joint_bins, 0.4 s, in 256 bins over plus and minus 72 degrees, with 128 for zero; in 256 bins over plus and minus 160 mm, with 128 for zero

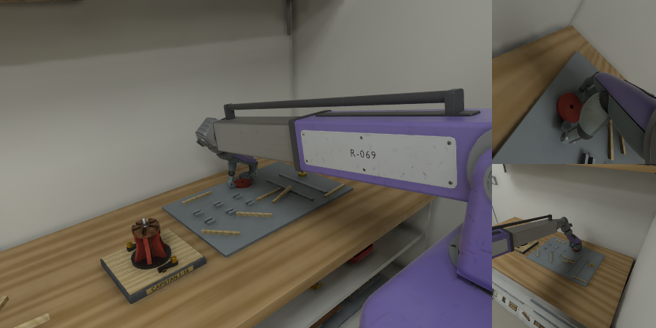R joints 3 80 293 -37 -79 92, 829 -156 16, 0 0 -100, 2 -100 0, 34, tips 15 11 115, 15 83 115, 6 36 86, -9 31 78, -18 32 70. Torso joints 699. Base. Camera -27 439 498, 75 -54 -37, -60 -79 -7

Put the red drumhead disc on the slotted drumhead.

128 128 129 128 128 128 77 128 131 122 128 126 122 128 129 129 128 128 128 128 128 128 128 128 128 128
